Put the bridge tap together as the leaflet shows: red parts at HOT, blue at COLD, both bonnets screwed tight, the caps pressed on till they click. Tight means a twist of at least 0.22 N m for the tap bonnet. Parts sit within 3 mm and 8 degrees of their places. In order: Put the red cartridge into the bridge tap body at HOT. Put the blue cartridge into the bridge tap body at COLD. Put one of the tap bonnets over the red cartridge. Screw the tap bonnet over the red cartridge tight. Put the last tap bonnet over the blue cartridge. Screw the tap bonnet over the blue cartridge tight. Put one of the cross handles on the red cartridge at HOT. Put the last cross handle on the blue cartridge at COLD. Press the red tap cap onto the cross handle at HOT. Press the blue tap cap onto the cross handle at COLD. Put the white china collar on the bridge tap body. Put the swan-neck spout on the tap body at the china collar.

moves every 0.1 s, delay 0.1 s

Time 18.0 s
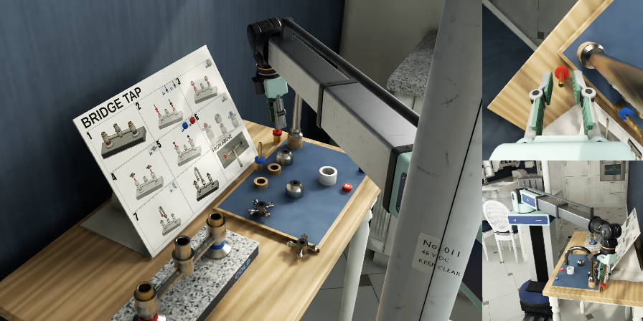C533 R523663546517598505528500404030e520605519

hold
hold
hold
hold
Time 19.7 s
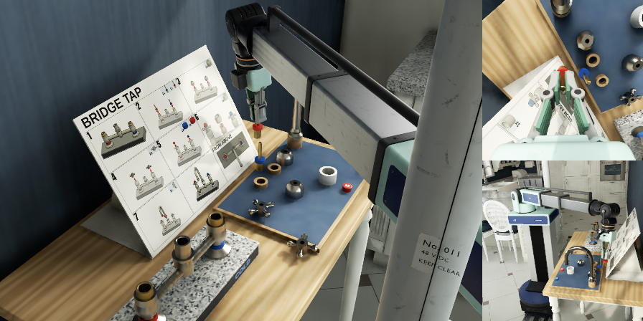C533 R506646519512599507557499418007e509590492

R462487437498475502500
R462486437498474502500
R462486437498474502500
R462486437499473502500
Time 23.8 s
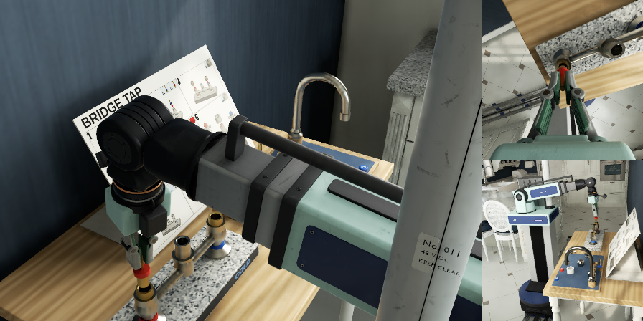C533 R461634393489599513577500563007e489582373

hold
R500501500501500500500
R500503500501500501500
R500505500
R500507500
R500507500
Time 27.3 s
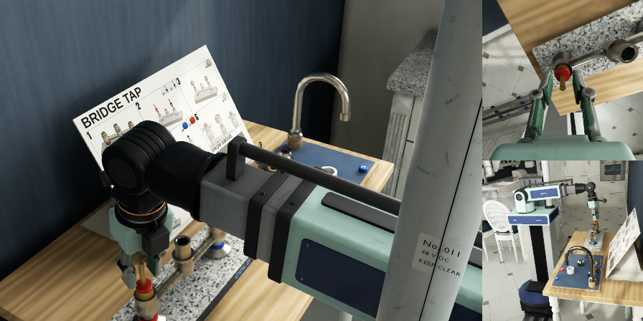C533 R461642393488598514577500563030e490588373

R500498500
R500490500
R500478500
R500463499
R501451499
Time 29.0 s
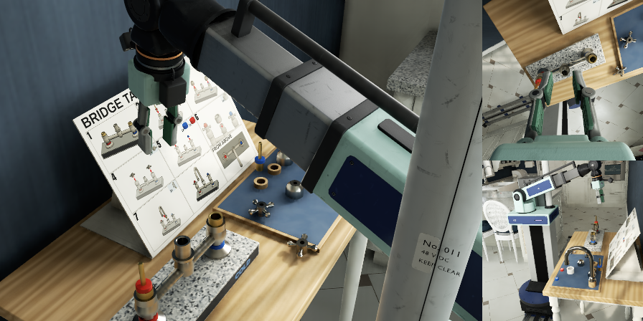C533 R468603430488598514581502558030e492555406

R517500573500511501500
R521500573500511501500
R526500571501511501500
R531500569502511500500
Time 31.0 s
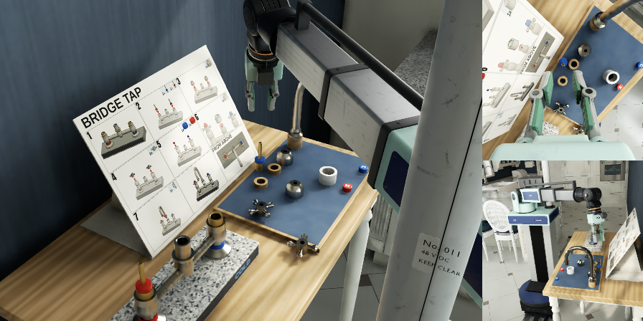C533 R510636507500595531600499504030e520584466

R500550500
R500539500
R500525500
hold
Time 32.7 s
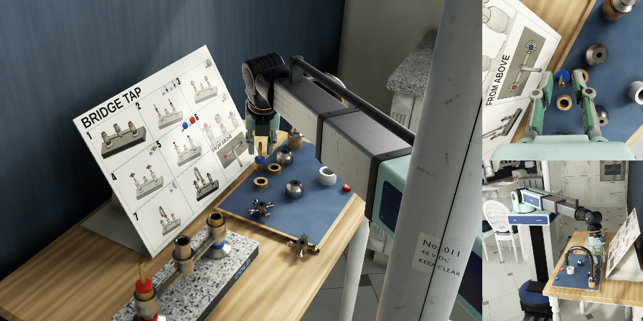C533 R510661510500595532600500499030e520606468

hold
R500500500500500500470
R500500500
hold
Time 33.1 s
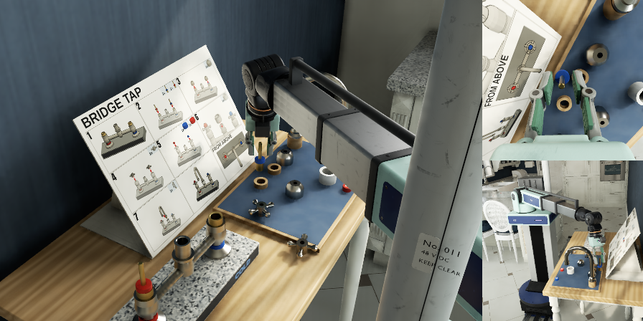C533 R510661510500595532600500499021e520606468

hold
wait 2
R500499499
R499491495
R496482489
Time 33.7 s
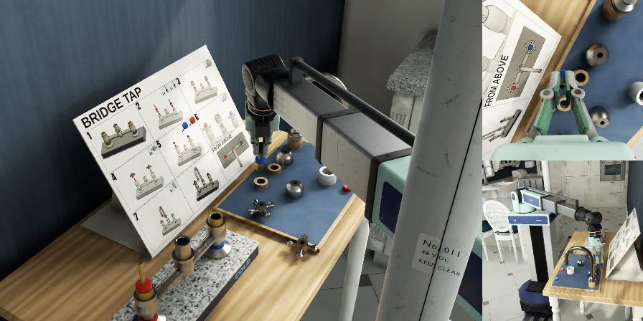C533 R510661510500595532600500499007e520605468

R492476476500499500500
R488473462500497500500
R483474449500494500500
R481474440500492500500
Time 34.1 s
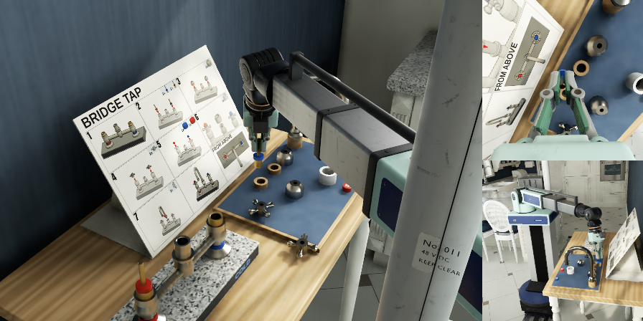C533 R508654502500595532600500500007e518599459

R479475435500490500500
R478476433499489500500
R478476432499488500500
R478476432499488500500
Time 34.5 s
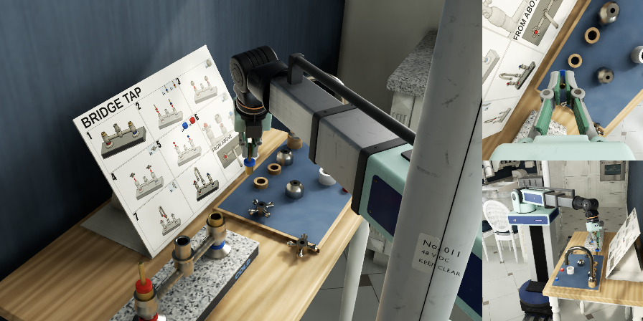C533 R502647485497595532600500509007e516594445

R478476432500488500500
R478477432500488500500
R478477432500488500500
R478478433500489500500
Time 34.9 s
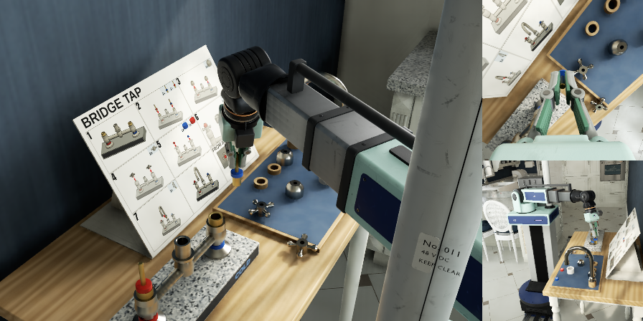C533 R495639462493595532597500523007e512587421

R480480437500491500500
R482484444500493500500
R486492455500495501500
R490500467
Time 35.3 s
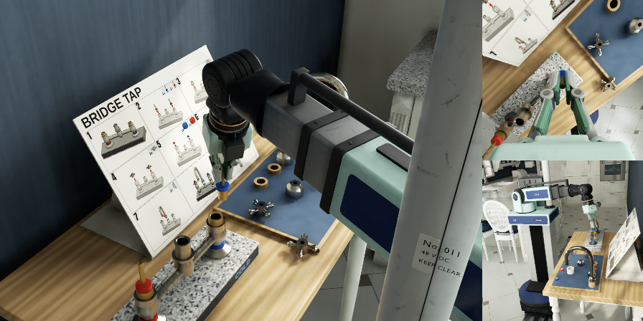C533 R490634445490595531595499531007e511583408

R494504480
hold
hold
R499501499
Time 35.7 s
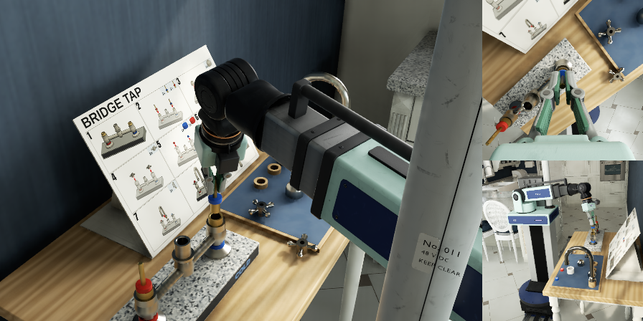C533 R487634437489594531594500534007e510583400

hold
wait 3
R501502500500500499500
R501504501
R501506501
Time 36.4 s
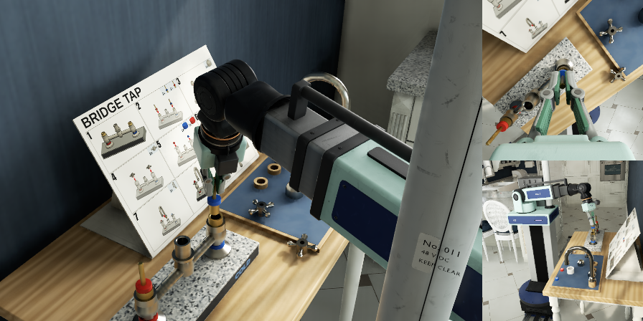C533 R487634436489595531594500534007e510584400

R500507501
R500507500
R500507500
R500507500
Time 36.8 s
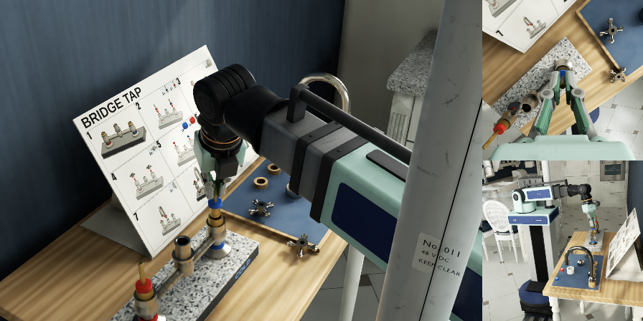C533 R487636437489595531594499534007e510585401

R500508500
R500508501
R500507500
R500507500
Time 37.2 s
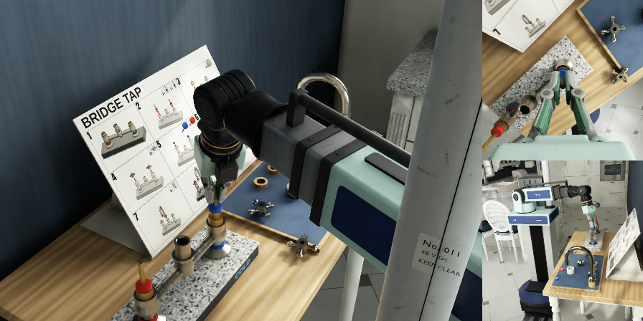C533 R487638436490595530594500534007e510587400

R500507500
R500507500
R500507501
R500507501
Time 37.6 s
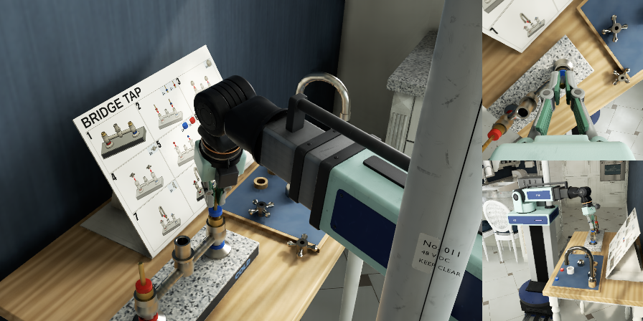C533 R487641436489595531594499534007e510589400

R500506501
R500505501
hold
hold
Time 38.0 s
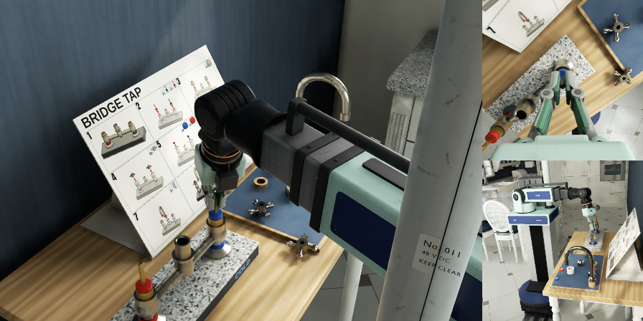C533 R487642436489595531594500534007e510590400

R500500501
hold
hold
hold
R500500500500500500500
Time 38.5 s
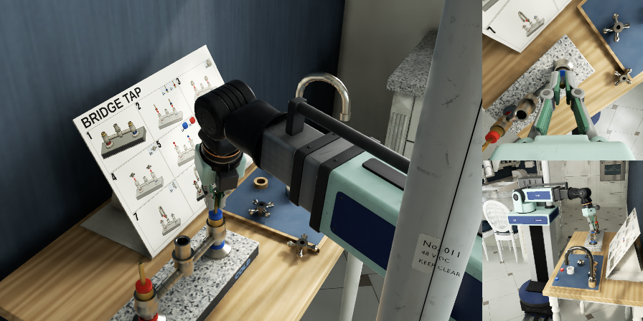C533 R487642436489595530594500534007e510590400

hold
hold
hold
R500500500500500500523
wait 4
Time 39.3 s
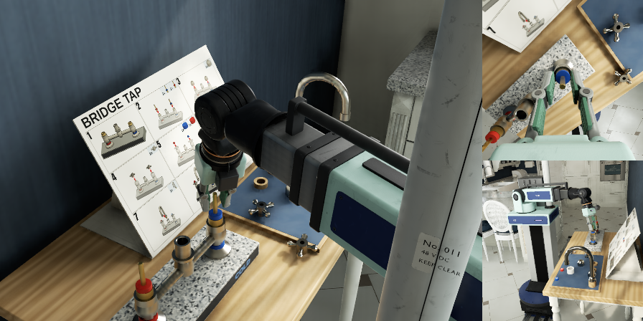C533 R487642437489595530594500534030e510590401

R500495499
R501486499
R501473498499502500500
R501460498497503500500
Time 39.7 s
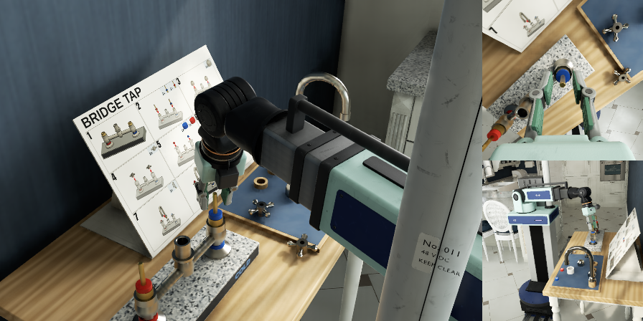C533 R487640436489595530594500534030e510589400

R502448500494506500500
R505441505491509500500
R514446516489511499500
R525459530487513498526
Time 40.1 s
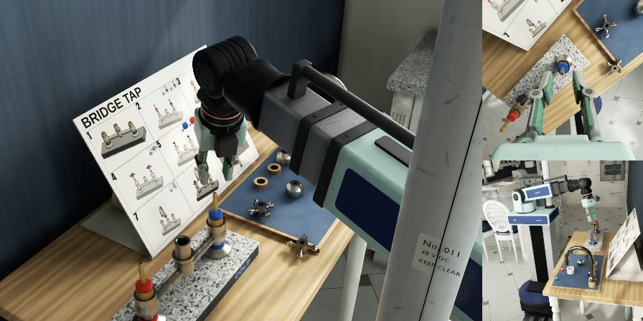C533 R488625437491596525596502528030e509577403

R536479542486514498500
R542496550486515497500
R544507553486514497500
R545513553487514497500
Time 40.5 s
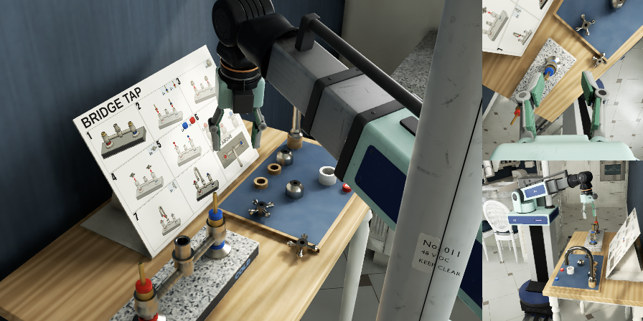C533 R500618451496599510599502511056e515567424

R545516554489511497500
R546517554492509498500
R545518554
R544520553498503499500
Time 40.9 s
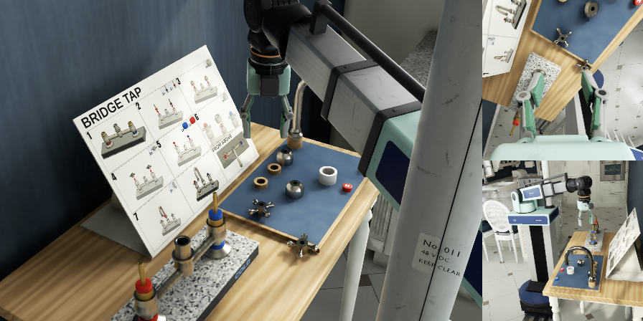C533 R513623467499600500600501501056e524571445

R542526551
R538535547
R531546538
R523556528
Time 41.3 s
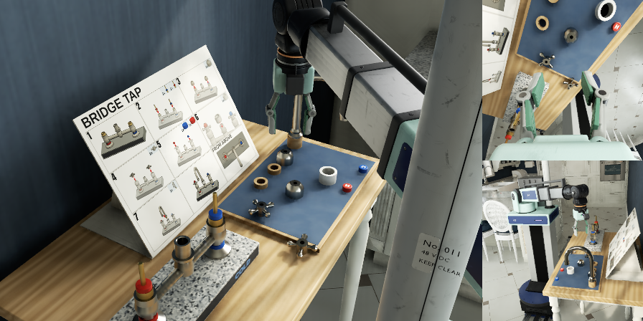C533 R524631481499600499600501500056e532576456

R514560517
R508558509
R503550503
R501541501
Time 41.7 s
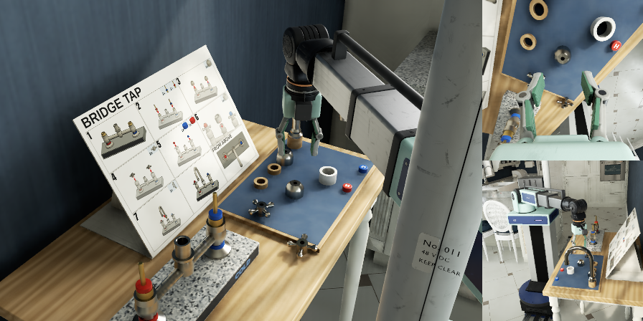C533 R529648486500600499600500500056e536591463

R500529500
R500518500
hold
hold
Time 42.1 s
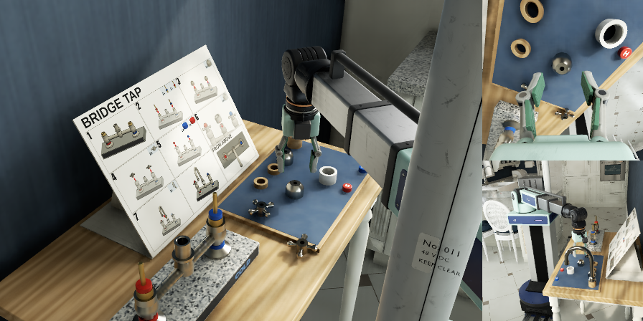C533 R529658486500600500600500500056e536600463

hold
R500500500
hold
R500506499
R499515499
R499526498
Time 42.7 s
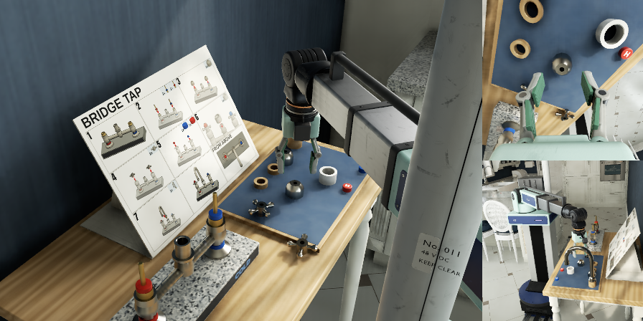C533 R529659486500600500600500500056e536602462

R499533499
R499533499
R500529500
R500520500
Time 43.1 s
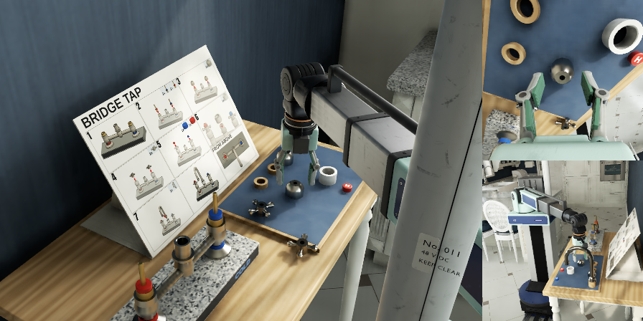C533 R529667486500600500600500500056e536608462

R500512500
hold
hold
R500501500500500500460
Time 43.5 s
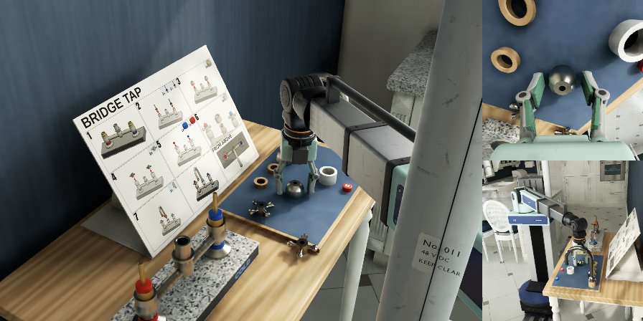C533 R529672486500600500600500500056e536612462

R500500500500500500460
R500500500500500500460
R500500500500500500460
R500500500500500500490
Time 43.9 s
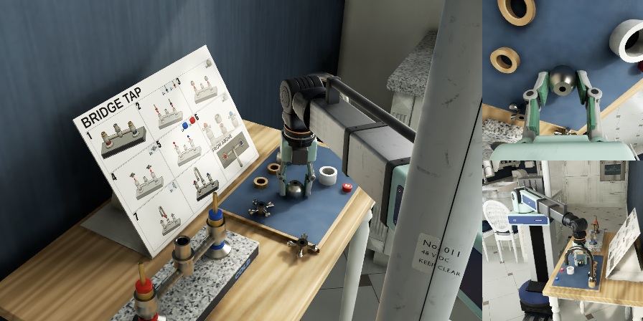C533 R529672486500600500600500500040e536613462

R500493500500500500490
R500483500500500500490
R500468500500499500500
R500455499500498500500
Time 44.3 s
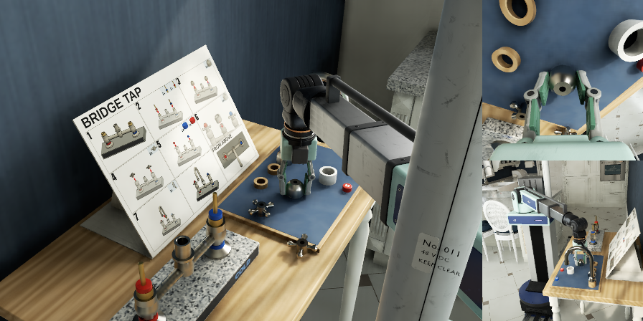C533 R529670486500600500600500500040e536609462

R500443500500496500500
R500435499500494500500
R498430497500492500500
R495428493500491500500
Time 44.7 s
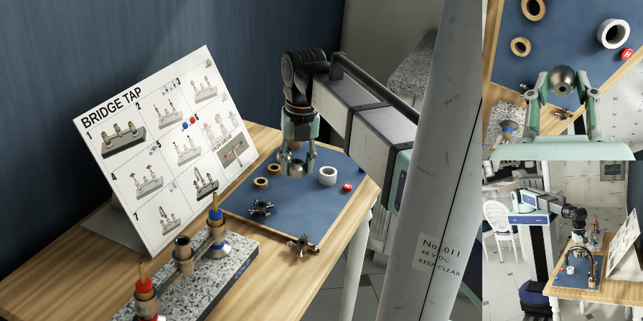C533 R529655486500600500600500503040e536598462

R488434484500490500500
R479443471500489500500
R469459458500489500500
R463474449500489500500
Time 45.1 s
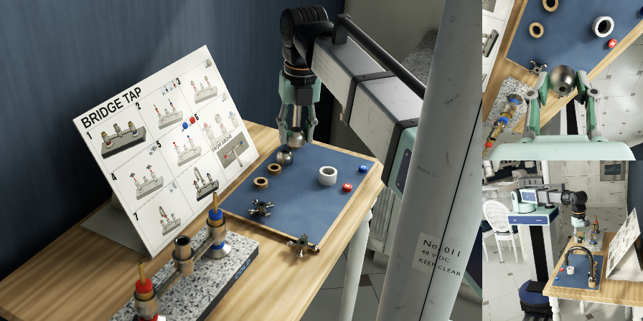C533 R525633481500600500599500514040e532578455

R459487443500489500500
R457494441500489500500
R456498440499488500500
R456500439499488500500
